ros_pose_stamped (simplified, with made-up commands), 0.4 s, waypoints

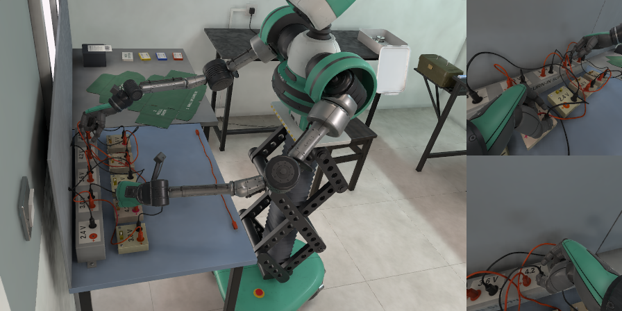R 715 -142 114, 30 55 -78, 87 -49 0, 9, tips 15 29 124, 15 65 125, 7 43 74, -10 40 66, -21 39 60. L 589 113 69, -21 -62 -76, -94 33 -1, 10, tips 15 -29 124, 15 -65 125, 6 -44 73, -10 -40 66, -22 -39 57. Base. Camera 677 1140 972, -29 -76 -58, -95 28 12
right_pose: {position: {x: 0.7145, y: -0.1419, z: 0.1136}, orientation: {x: -0.815, y: -0.475, z: -0.285, w: 0.168}}
right_gripper: {position: 0.0095}
right_thumb: {thumb_x: 0.0150, thumb_y: 0.0295, thumb_z: 0.1240}
right_index: {index_x: 0.0153, index_y: 0.0646, index_z: 0.1252}
right_middle: {middle_x: 0.0066, middle_y: 0.0433, middle_z: 0.0738}
right_ring: {ring_x: -0.0096, ring_y: 0.0398, ring_z: 0.0657}
right_little: {little_x: -0.0211, little_y: 0.0388, little_z: 0.0596}
left_pose: {position: {x: 0.5887, y: 0.1127, z: 0.0690}, orientation: {x: 0.540, y: -0.766, z: 0.204, w: 0.284}}
left_gripper: {position: 0.0104}
left_thumb: {thumb_x: 0.0151, thumb_y: -0.0287, thumb_z: 0.1243}
left_index: {index_x: 0.0152, index_y: -0.0646, index_z: 0.1254}
left_middle: {middle_x: 0.0064, middle_y: -0.0436, middle_z: 0.0734}
left_ring: {ring_x: -0.0100, ring_y: -0.0400, ring_z: 0.0655}
left_little: {little_x: -0.0216, little_y: -0.0391, little_z: 0.0573}
base: {forward: 0.0000, left: 0.0000, turn_left: 0.000}

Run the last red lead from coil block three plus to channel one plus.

right_pose: {position: {x: 0.7103, y: -0.1480, z: 0.1206}, orientation: {x: -0.816, y: -0.476, z: -0.284, w: 0.167}}
right_gripper: {position: 0.0093}
right_thumb: {thumb_x: 0.0150, thumb_y: 0.0296, thumb_z: 0.1240}
right_index: {index_x: 0.0152, index_y: 0.0642, index_z: 0.1252}
right_middle: {middle_x: 0.0065, middle_y: 0.0435, middle_z: 0.0735}
right_ring: {ring_x: -0.0097, ring_y: 0.0397, ring_z: 0.0656}
right_little: {little_x: -0.0208, little_y: 0.0387, little_z: 0.0597}
left_pose: {position: {x: 0.5906, y: 0.1199, z: 0.0908}, orientation: {x: 0.542, y: -0.765, z: 0.202, w: 0.282}}
left_gripper: {position: 0.0094}
left_thumb: {thumb_x: 0.0152, thumb_y: -0.0297, thumb_z: 0.1243}
left_index: {index_x: 0.0151, index_y: -0.0650, index_z: 0.1254}
left_middle: {middle_x: 0.0063, middle_y: -0.0437, middle_z: 0.0736}
left_ring: {ring_x: -0.0101, ring_y: -0.0401, ring_z: 0.0656}
left_little: {little_x: -0.0215, little_y: -0.0391, little_z: 0.0596}
base: {forward: 0.0001, left: 0.0000, turn_left: 0.000}
